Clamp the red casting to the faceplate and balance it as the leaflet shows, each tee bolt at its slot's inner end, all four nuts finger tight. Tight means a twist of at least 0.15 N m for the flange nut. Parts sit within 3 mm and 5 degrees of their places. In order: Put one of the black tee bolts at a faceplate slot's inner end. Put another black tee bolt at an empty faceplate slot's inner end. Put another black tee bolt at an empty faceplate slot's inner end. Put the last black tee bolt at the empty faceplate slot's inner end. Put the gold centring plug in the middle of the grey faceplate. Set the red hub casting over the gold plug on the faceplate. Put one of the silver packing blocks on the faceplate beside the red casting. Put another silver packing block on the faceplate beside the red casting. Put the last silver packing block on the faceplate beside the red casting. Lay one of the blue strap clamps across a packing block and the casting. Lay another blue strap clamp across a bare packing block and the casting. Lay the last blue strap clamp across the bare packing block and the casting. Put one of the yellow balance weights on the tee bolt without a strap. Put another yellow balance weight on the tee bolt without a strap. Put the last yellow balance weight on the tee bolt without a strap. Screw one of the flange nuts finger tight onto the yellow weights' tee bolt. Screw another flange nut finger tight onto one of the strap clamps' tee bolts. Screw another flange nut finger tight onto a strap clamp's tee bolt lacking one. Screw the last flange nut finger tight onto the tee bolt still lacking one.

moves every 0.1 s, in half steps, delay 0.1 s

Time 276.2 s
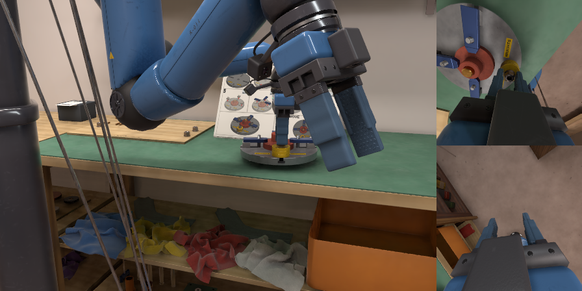C516 R534532350533589469432500427057e467525413 L540568508500600500516500401027e460512509

L500498500500386500500
L500500500500388500500
L499500498500386500500
L499500498500386500500
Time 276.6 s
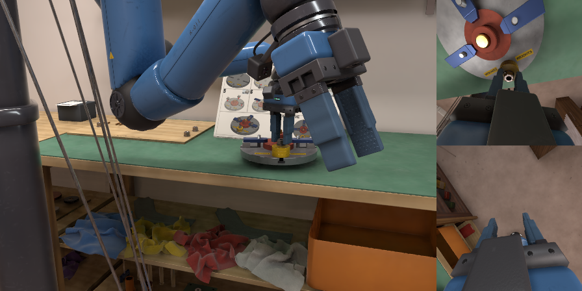C516 R534532350533589469432500427057e467525413 L540568508500600500586500449027e460512509

L498500501500386500500
L498498501500386500500
L500498500500386500500
L500500500500394500473
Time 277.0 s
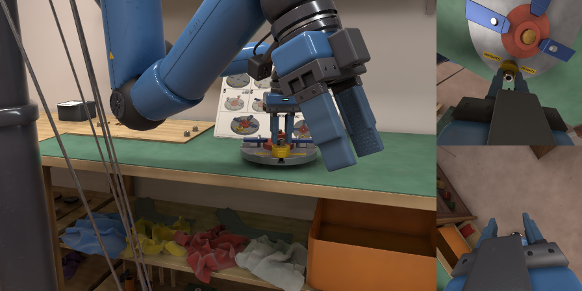C516 R534532350533589469432500427057e467525413 L540568508500600500594500533027e460512509

L500500500500434500500
hold
hold
hold
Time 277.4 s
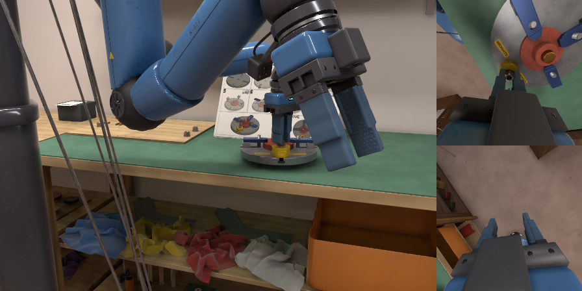C516 R534532350533589469432500427057e467525413 L540568508500600500574501567018e460512509

hold
L500500500500508500500
L500500500500548500500
L500500500500592500500
L500500500499610498500
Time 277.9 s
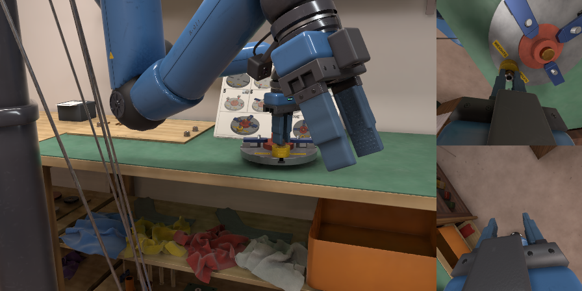C516 R534532350533589469432500427057e467525413 L540568508500600500589501546018e460512509

L500500500499612498500
L501500502500612500500
L501500502502614499500
L501500502502614499500
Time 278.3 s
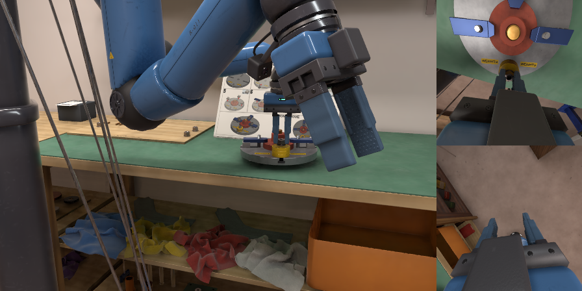C516 R534532350533589469432500427057e467525413 L540568508500600499593500462018e460512509

L501500502502614499500
L501500502500614500500
L501500502500614500500
L501500502502614499500
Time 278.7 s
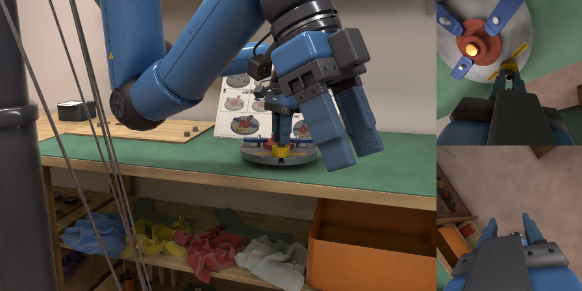C516 R534532350533589469432500427057e467525413 L540568507500600499530499405018e460512509

L501500502501614497500
L501500502501614497500
L501500502502614499500
L501500502502614499500
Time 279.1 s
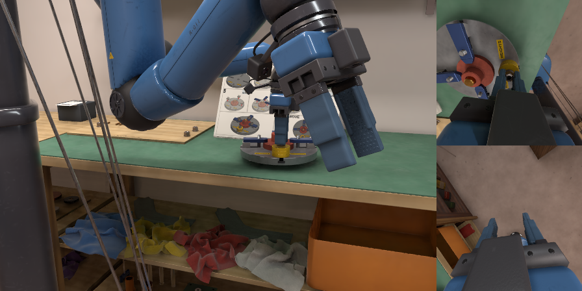C516 R534532350533589469432500427057e467525413 L539568507500600499446499416018e460512509

L501500502502614499500
L501500502502614499500
L501500502501614497500
L501500502499614498500
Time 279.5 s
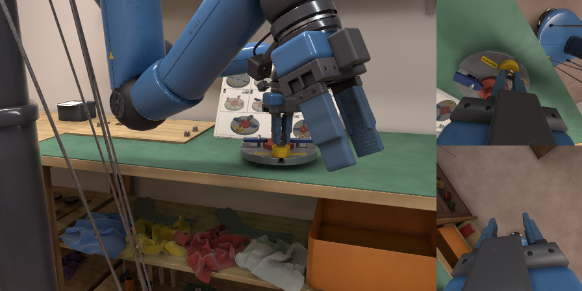C516 R534532350533589469432500427057e467525413 L539568507499600500401499487018e460512509

L501500502500614500500
L501500502502614499500
L501500502501614497500
L501500502499612498500
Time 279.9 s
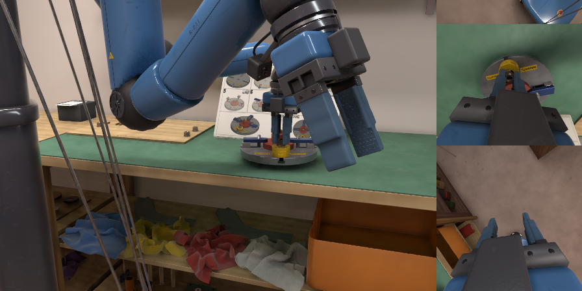C516 R534532350533589469432500427057e467525413 L539568507499600500426500568018e460512509

L503500501499604498500
L503500501502566499500
hold
hold
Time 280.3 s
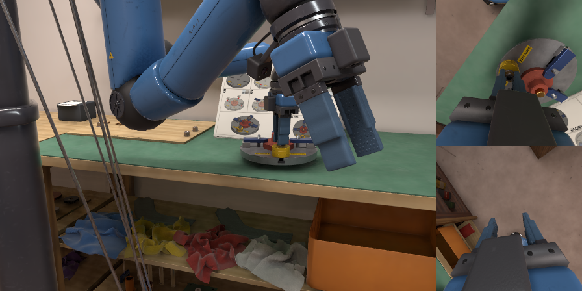C516 R534532350534589469432500427057e467525413 L539568508499600500479500598018e460512509

L501500502499500498500
hold
hold
L503500501502498499514
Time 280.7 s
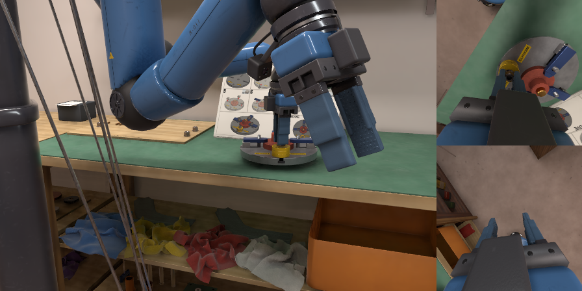C516 R534532350533589469432500427057e467525413 L539568508500600499480501598018e460512509

L503500501502498499509
hold
L500500500
hold
